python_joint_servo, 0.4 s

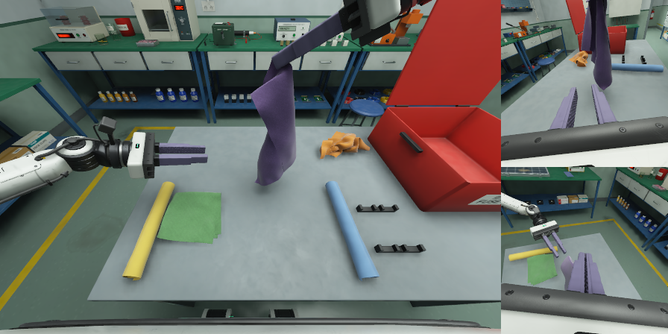R joints 118 50 -92 100 -56 52 -15, 518 -59 1198, 35 74 -57, 91 -43 0, 2. L joints 61 70 -75 105 -30 35 -79, 496 138 968, 32 -90 -30, -94 -34 3, 31. Torso joints 332. Base. Head 0 48. Camera 149 0 1299, 67 0 -74, 0 -100 0
right.servo_j([2.057, 0.877, -1.598, 1.744, -0.972, 0.913, -0.262])
right.gripper.move(0.002)
left.servo_j([1.071, 1.217, -1.317, 1.837, -0.525, 0.615, -1.382])
left.gripper.move(0.031)
torso.move(0.332)
base.move(0.000, 0.000, 0.000)
head.move(-0.002, 0.839)

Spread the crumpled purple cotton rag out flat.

right.servo_j([2.105, 0.858, -1.608, 1.704, -0.932, 0.942, -0.270])
right.gripper.move(0.000)
left.servo_j([1.048, 1.177, -1.323, 1.815, -0.434, 0.619, -1.284])
left.gripper.move(0.028)
